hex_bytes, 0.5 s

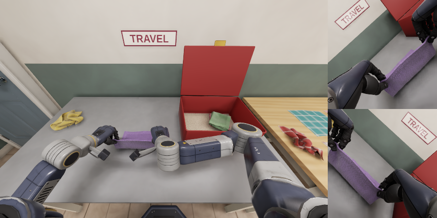R -39 487 303, -6 97 25, -22 -26 94, 0, tips 16 39 126, 20 54 127, 1 49 127, -13 47 121, -28 49 109. L -243 486 304, 7 97 25, -24 25 -94, 0, tips 17 -38 125, 22 -51 126, 8 -51 127, -12 -47 121, -28 -49 109. Base. Head 0 42. Camera 1405, 0 67 74, 100 0 0

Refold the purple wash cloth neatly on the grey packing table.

7B39488CE8A88087E7FFF8008008008008008008008008008008008008008008007A56E48D97577FA808FFF800800800800800800800800800800800800800800800800800800800800
